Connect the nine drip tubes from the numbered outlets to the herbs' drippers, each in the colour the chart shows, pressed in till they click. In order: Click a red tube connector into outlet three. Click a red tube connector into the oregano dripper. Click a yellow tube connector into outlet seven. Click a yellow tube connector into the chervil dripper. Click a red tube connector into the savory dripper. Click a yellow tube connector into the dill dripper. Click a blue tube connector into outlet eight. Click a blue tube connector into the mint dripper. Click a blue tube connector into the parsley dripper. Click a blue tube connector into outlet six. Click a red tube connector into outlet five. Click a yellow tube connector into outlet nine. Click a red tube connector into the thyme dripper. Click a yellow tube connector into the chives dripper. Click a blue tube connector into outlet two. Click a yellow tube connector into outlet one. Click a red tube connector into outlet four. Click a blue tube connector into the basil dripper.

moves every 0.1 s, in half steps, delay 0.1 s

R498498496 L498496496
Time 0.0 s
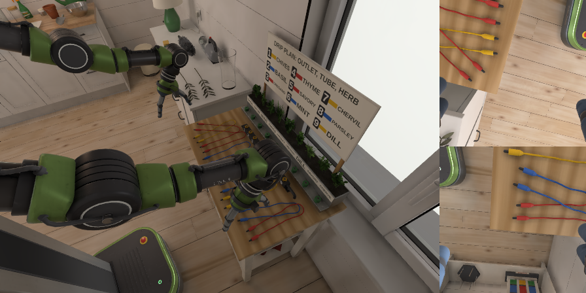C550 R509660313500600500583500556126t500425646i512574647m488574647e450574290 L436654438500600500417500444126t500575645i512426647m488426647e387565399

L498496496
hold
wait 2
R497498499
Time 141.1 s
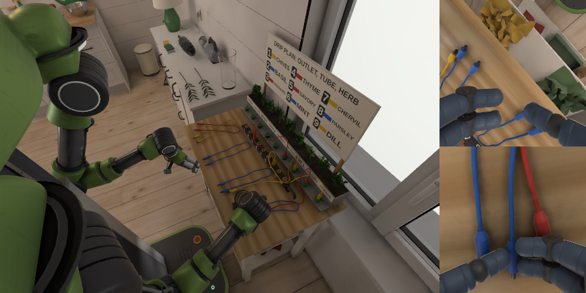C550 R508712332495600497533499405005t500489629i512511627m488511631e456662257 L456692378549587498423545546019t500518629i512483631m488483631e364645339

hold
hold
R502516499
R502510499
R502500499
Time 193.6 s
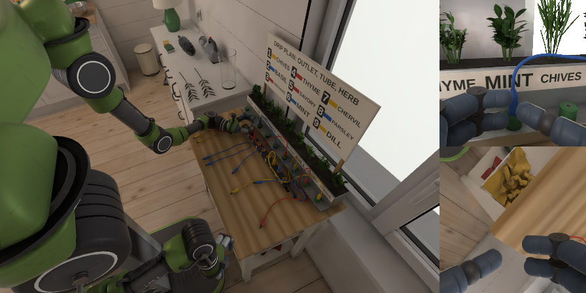C550 R493693293532587537519456587018t500482629i512517630m488517631e404645247 L530695451598502522521510403003t500511630i512492631m488490631e423658394

L454430490493512526500t500494500i500506500m500505500
L433412485491512543500t500494500i500506500m500505500
L409416478490506562500t500494499i500504499m500505499
L394434470488496572500t500499499i500499499m500501500
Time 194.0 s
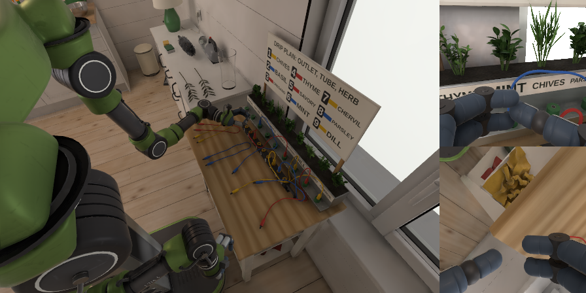C550 R493693294532587537519456587018t500482629i512517630m488517631e404645247 L522684449597519515513509401000t500505631i512497632m488495631e417660389

L396458453487490575500m500500499
L413472435486488571500
L452486405485494562500
L491496385484502551500t500499499i500501499m500501499
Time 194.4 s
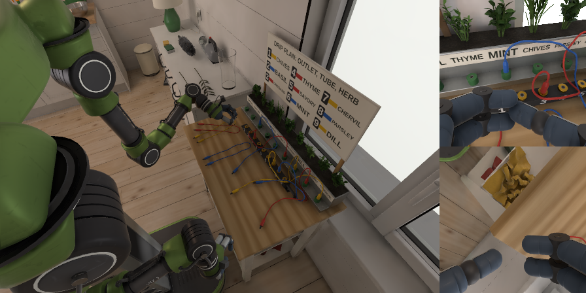C550 R493693293532587537519455587018t500482629i512517630m488517631e404645247 L504677439577562516515507401000t500505630i512495631m488495631e410662379

L524502370483508545500
L543506368483512541500
L555506369486514541500
L560508369487514543500
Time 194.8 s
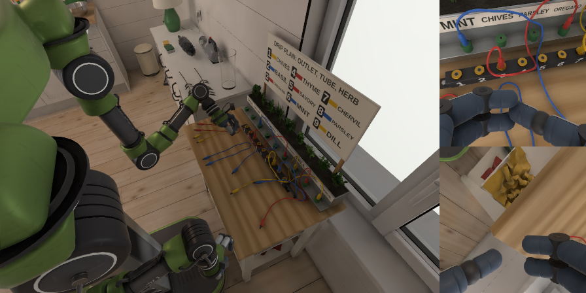C550 R493693293532587537519455587018t500482629i512517630m488517631e404645247 L508678419561579507509502400000t500505630i512496631m488495630e411662378

L561508368489512544500i500501499
L561508368490510546500
L561506368494510548500t500502500i500498500m500498500
L561506368496508552500t500508500i500492500m500492500
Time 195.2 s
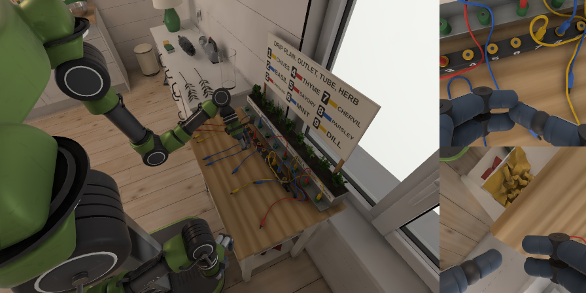C550 R493693293532587537519456587018t500482629i512517630m488517631e404645247 L518680397538592499503498400000t500505630i512496631m488495630e421660381

L559506372499504553500t500512500i500488500m500488500
L556506380503502553500t500510500
L548506393505500547500
L539504411504500538500i500497500
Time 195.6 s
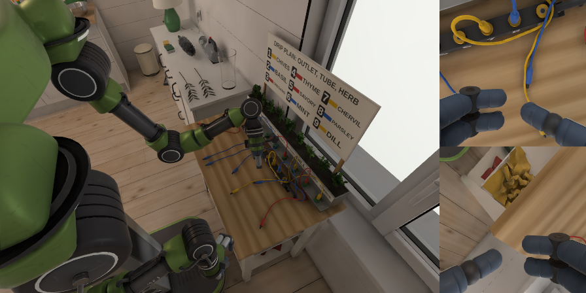C550 R493693293532587537520456587018t500482629i512517630m488517631e404645247 L528682375507600499501499400015t500517630i512485631m488485630e440655381

L524502442501498524500
hold
hold
hold
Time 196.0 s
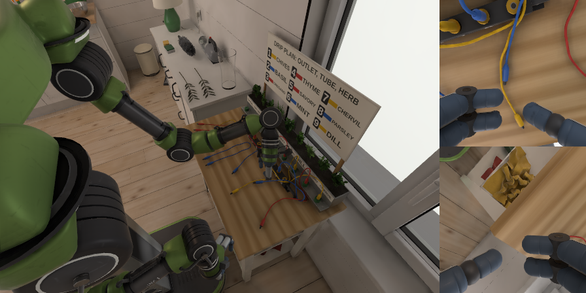C550 R493693293532587537519455587018t500482629i512517630m488517631e403645247 L531683366493600500502500400018t500518630i512483631m488483631e452650377

L498498501
hold
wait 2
L499500503
hold
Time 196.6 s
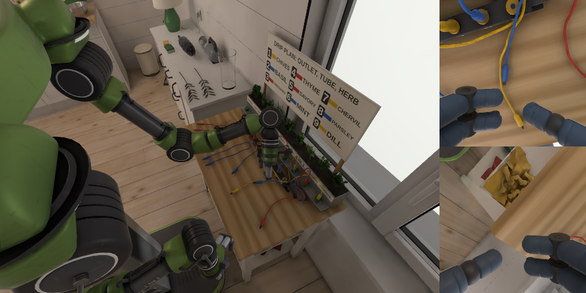C550 R493693293532587537519455587018t500482629i512517630m488517631e403645247 L532683366493600500502500400018t500518630i512483631m488483631e452650377

hold
hold
L480516501500494500500
L462534504500486500500
L441554509500480500500
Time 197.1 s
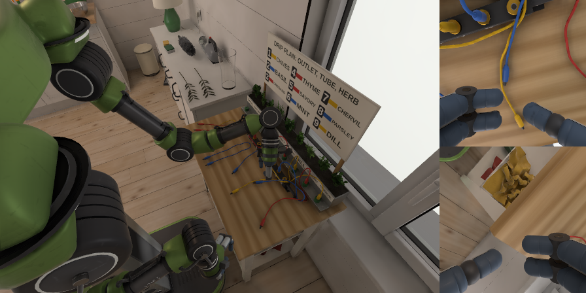C550 R493693293532587537519455587018t500482629i512517630m488517631e403645247 L531683366493600500503500400018t500518630i512483631m488483631e452650378

L432562509500476500500
L432570509502476499500
L438574508502478499500
L454576506500484500500
